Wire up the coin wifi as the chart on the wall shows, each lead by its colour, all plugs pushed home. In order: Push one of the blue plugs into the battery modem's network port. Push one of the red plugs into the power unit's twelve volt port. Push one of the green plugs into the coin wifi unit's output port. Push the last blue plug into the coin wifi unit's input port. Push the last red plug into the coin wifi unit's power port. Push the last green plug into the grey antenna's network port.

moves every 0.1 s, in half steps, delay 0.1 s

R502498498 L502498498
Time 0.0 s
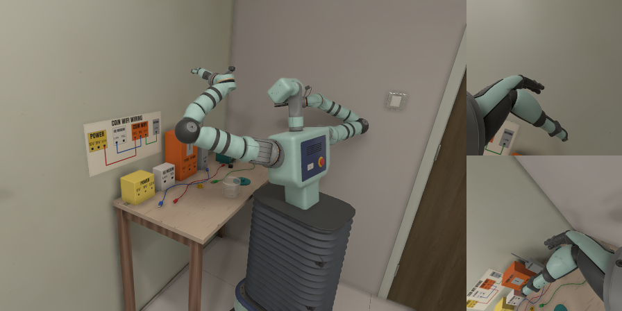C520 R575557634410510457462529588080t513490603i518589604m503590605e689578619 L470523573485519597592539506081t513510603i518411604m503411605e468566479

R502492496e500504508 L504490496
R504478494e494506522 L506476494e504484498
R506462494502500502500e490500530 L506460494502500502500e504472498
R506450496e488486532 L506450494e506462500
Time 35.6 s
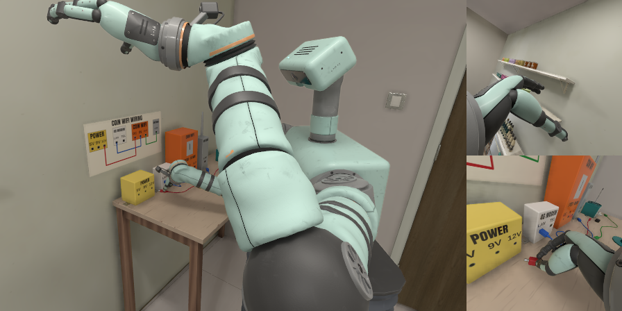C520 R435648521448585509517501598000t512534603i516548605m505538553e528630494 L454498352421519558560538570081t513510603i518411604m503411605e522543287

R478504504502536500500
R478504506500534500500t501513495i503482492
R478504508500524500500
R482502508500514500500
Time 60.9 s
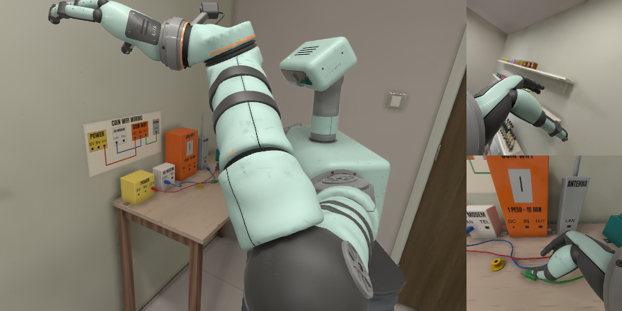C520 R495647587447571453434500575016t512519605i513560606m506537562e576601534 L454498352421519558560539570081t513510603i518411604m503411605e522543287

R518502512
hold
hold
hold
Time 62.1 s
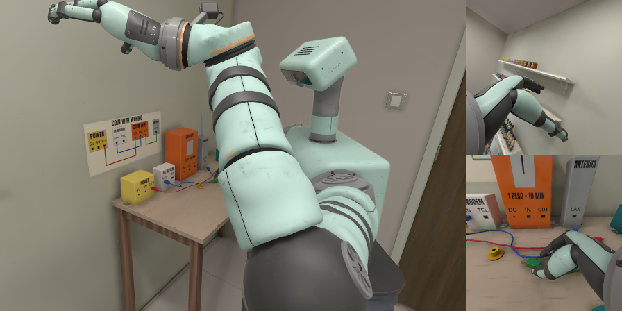C520 R492659584446571454435499576012t513522605i513557606m506537562e572608531 L454498352421519558560538570081t513510603i518411604m503411605e522543287

R500506496
hold
hold
hold
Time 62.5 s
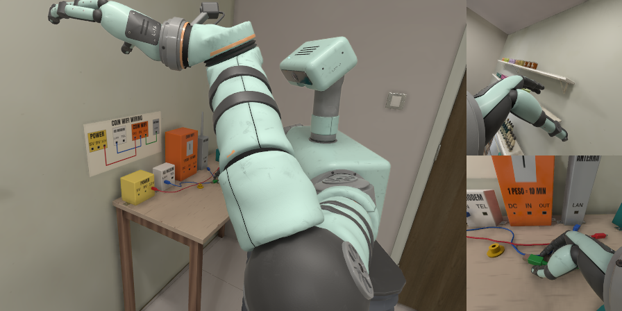C520 R491661583446571455435500576012t513522605i513557606m506537562e572609530 L455498352421519558560538570081t513510603i518411604m503411605e522543287

Rt500503500i500496500
Rt500505500i500494500
Ri500493500
Rt500505500i501492500
Rt500505500i501491499
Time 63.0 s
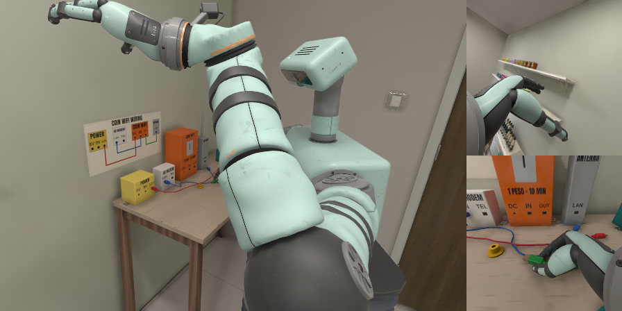C520 R491661583446571455435499576007t513526605i513555606m506537562e572609530 L454498352421519558560538570081t513510603i518411604m503411605e522543287

Rt500505500i501490499
R502500498t500504499i501491498
Rt500511496i502485495m500500498
Rt501518494i504478492m500500497
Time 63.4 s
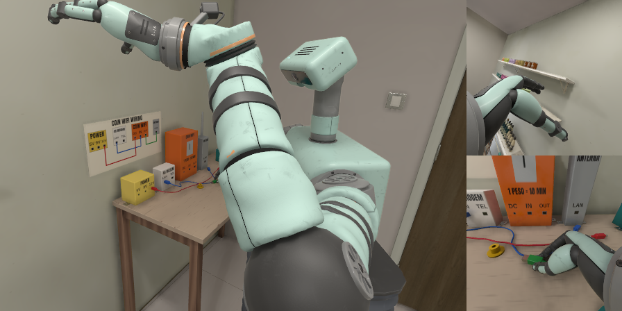C520 R491661583446571455435500576004t514527605i513551607m506537562e571609530 L454498352421519558560538570081t513510603i518411604m503411605e522543287

Rt501520493i504477491
Rm500500497
Rm500500497
hold
Rm500500497
hold
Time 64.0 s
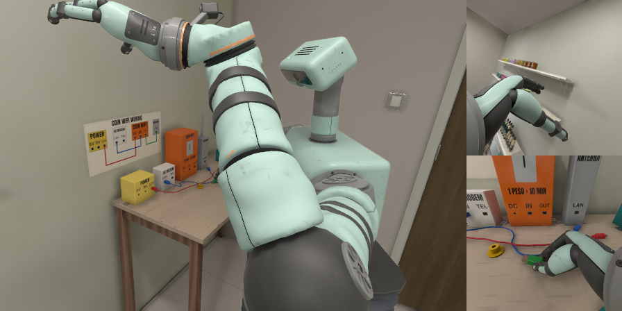C520 R491661583446571455435500576003t513528605i513549607m506537557e571609530 L454498352421519558560538570081t513510603i518411604m503411605e522543287

hold
Rm500500498
Re494512492
R502494500
R502480500500504500500m500501498e512502496
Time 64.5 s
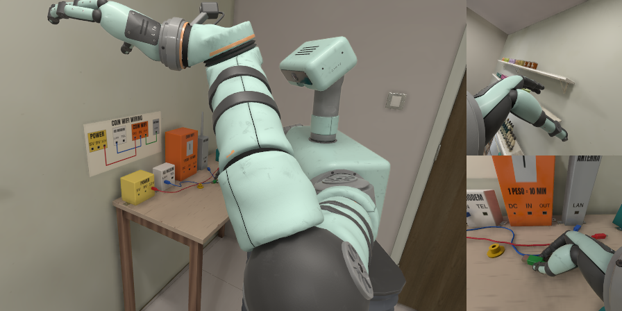C520 R491661583446571454435500576003t513528605i513549607m506537554e571610529 L454498352421519558560538570081t513510603i518411604m503411605e522543287

R502464500500512500500t501516495i503483494e534492498
R504454500500524500500t500511497i502488496e552478502
R502452500500534500500i502487496e556462510
R496456502500538500500t501514496i503485495e546448518
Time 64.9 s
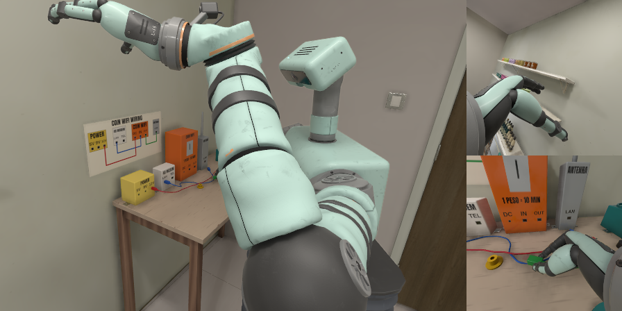C520 R491654584441571462446500584004t513527605i513549607m506538553e578608529 L454497353421519558560539570081t513510603i518411604m503411605e522543287

R492462504500536500500t501516495i503483494e530444524
R486470504500534502500t502517494i503482493e512476510
R480476510500536504500t502519493i503480492
R478482516500538502500t501515495i502485494
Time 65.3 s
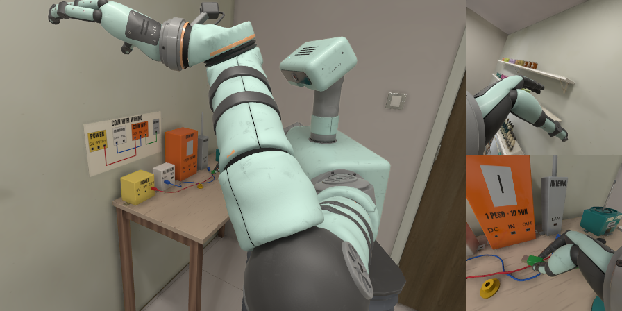C520 R488647585433571480471500596004t513527605i513549607m506538553e585599533 L454498352421519558560539570081t513510603i518411604m503411605e522543287

R480492518500538500500t502515495i503484494
R480498518500538500500t502517494i503482493
R478502516500538500500t502519494i503481493
R476504514500540500500t502521493i504479492
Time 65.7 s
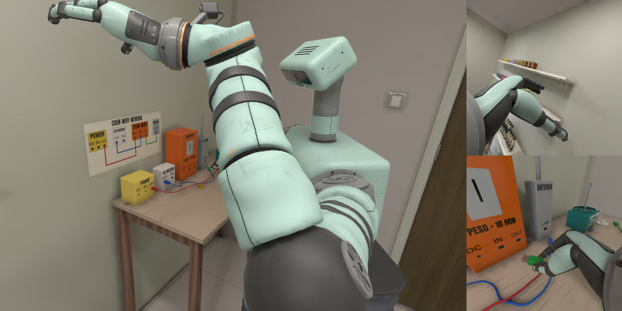C520 R483645590429570499499500600004t513527605i513549606m506538553e577613525 L454498352421519558560538570081t513510603i518411604m503411605e522543287

R474506514500540500500
R472508514500538498500t503520493
R470510516500538498500
R466512516500536500500
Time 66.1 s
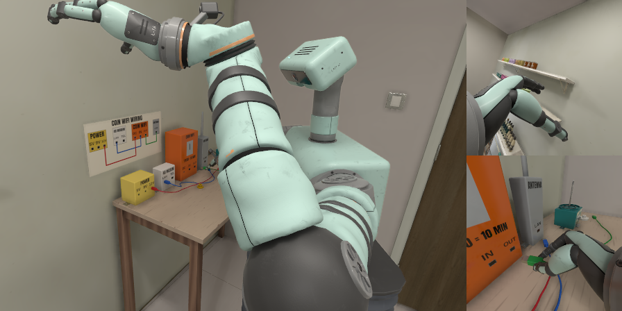C520 R477647594432570520528500596003t512528605i513549607m506538553e561623518 L454498352421519558560538570081t513510603i518411604m503411605e522543287

R466510516500530500500
R472508512500520498500
R480504508500512498500
R492500504t503516495i503483494
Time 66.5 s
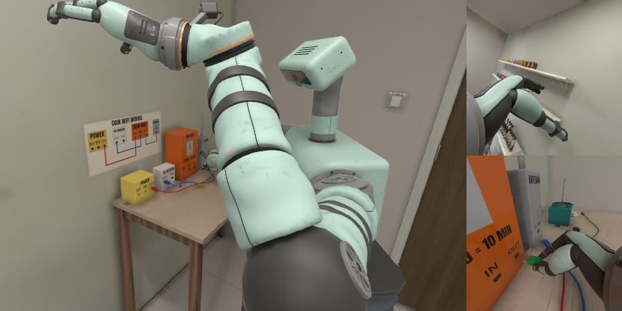C520 R470650598437571533546500589003t513528605i513549607m506538553e544624514 L454498352421519558560538570081t513510603i518411604m503411605e522543287

R500498500t503511497i502488496
hold
hold
Rm500500501
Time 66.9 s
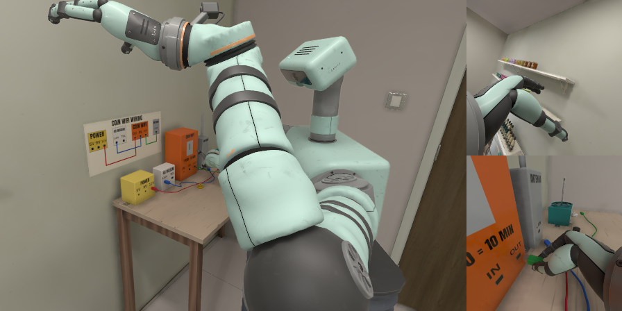C520 R469650599438571533547500588004t514527605i513549607m506538553e541624514 L455497352421519558560539570081t513510603i518411604m503411605e522543287

R500498500
R496496502
R494496504e496492508
R494496504
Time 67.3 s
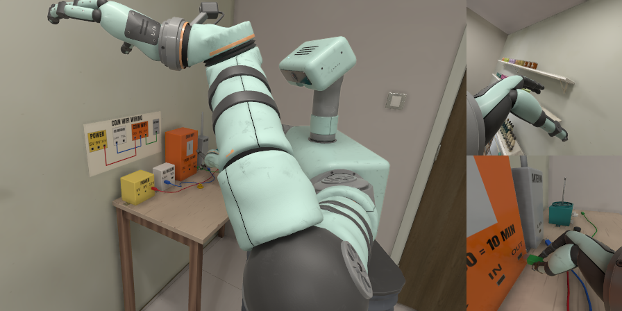C520 R468650599438571533547500588004t514527605i513549607m506538553e541623515 L454498352421519558560538570081t513510603i518411604m503411605e522543287

R496496502
R496496502t500512496
R496496502
R496496502
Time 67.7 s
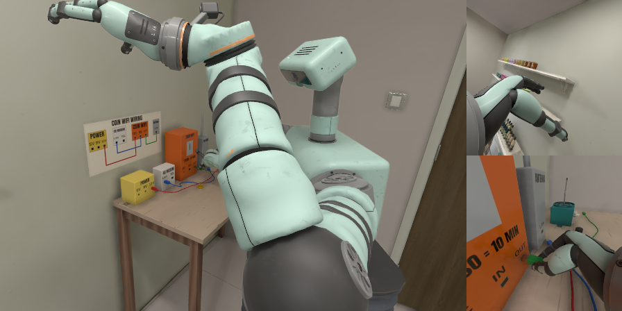C520 R466650600438571533547500588004t514527605i513549607m506538553e540622516 L454498352421519558560538570081t513510603i518411604m503411605e522543287

R498496502
hold
Ri502487496
Rt501511497
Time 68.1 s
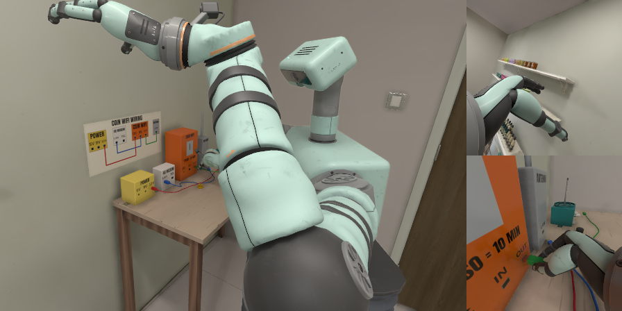C520 R466650600438571533547500588004t513527605i513550607m506538553e539621516 L454498352421519558560538570081t513510603i518411604m503411605e522543287

hold
R498496500t502515495i503483494m500499500
R494498500t502522492i504477491
R492498500t503527489i505472487
R490496500t504529487i506469484
R488498500t505531485i507466481
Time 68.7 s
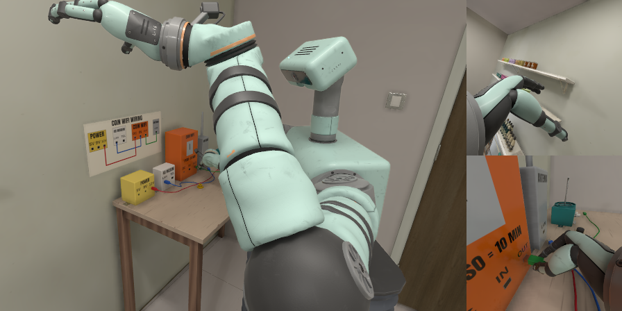C520 R465650600438571533547500588002t512528605i513550607m506537553e538621516 L455497352421519558560539570081t513510603i518411604m503411605e522543287

R486498500m500501499
R484498500i507467482
R484496500
R482496502
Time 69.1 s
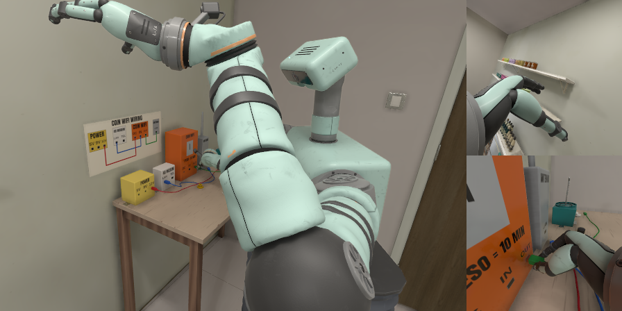C520 R464650600438571534548500588002t512529605i513550607m506538553e536620516 L455498352421519558560539570081t513510603i518411604m503411605e522543287

R480498502
R480500502
hold
Rt505529486i507465481
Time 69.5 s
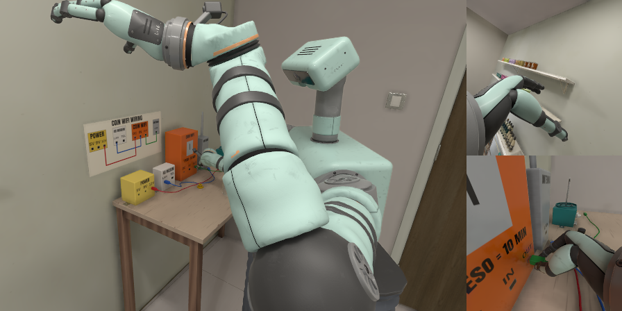C520 R463649601438571534548500588001t511530604i513551607m506538553e535619517 L456497352421519558560539570081t513510603i518411604m503411605e522543287

hold
hold
R480500500
R476500500
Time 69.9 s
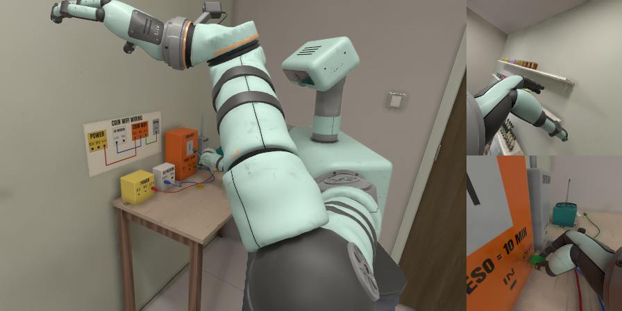C520 R463649601439571534548500588001t510531604i513552607m506538553e534619517 L455497352421519558560539570081t513510603i518411604m503411605e522543287

R474502500
R474502500
hold
hold
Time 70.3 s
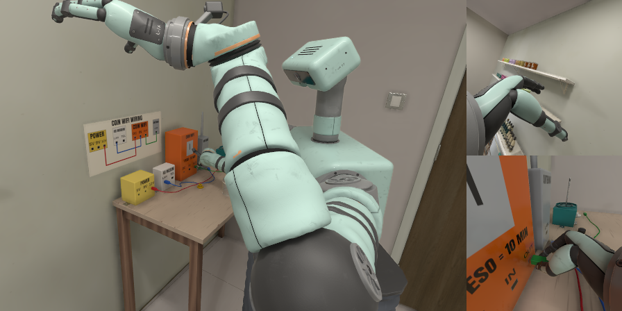C520 R463649601439571534548500588001t509532604i512553607m506538553e534619517 L456497352421519558560539570081t513510603i518411604m503411605e522543287

R484502500t505521491i505471488
R492502498t502507498i502489498
R498502496t499500500i500501500
R502502494t499498500
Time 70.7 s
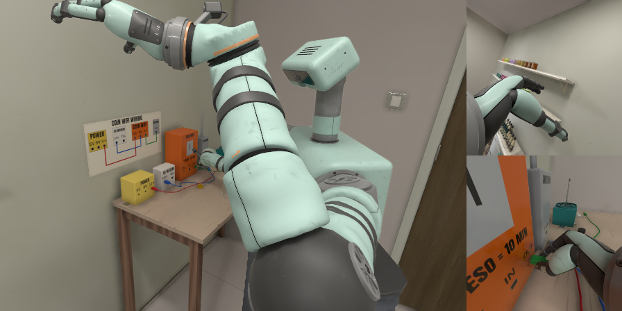C520 R463649601438571534548500588001t510532604i512554608m506538553e534620516 L455497352421519558560539570081t513510603i518411604m503411605e522543287

R502500496t499498500i500500499
R502498498t499498499i500501499
R506498498t500495500i500506499m500500501
R510498496t502490500i500510498m500497503
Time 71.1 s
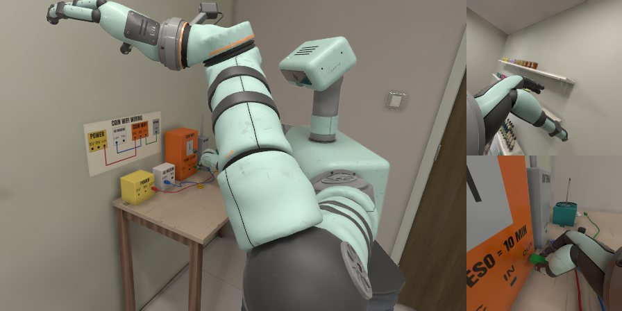C520 R463650600438571534547500588004t509529604i512555608m506538553e536621516 L454498352421519558560538570081t513510603i518411604m503411605e522543287

R516500494t503492500i500505496m500499503
R520498494t503497501i500500498m499500505
R514496496i500496500m499500505
Ri500496501m500500505
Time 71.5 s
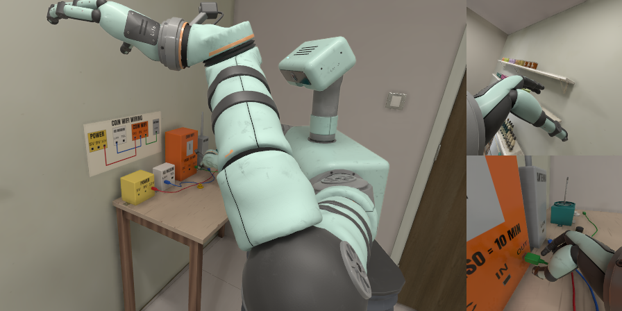C520 R466650599438571533547500588014t511521604i512560605m506537556e539623515 L454498352421519558560538570081t513510603i518411604m503411605e522543287

Rm500500502
Rm500500502
Rt501504500i501495500m500500502
Rt501506500i501493500
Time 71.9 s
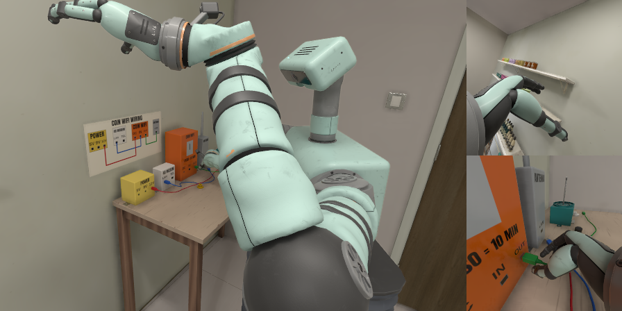C520 R467650599438571533547500588011t512522605i512557606m505537560e540623515 L454498352421519558560538570081t513510603i518411604m503411605e522543287

Ri501493500
Rt500506500i500493500m500500501
Rt500505500i501493500
Rt500505500i501495500
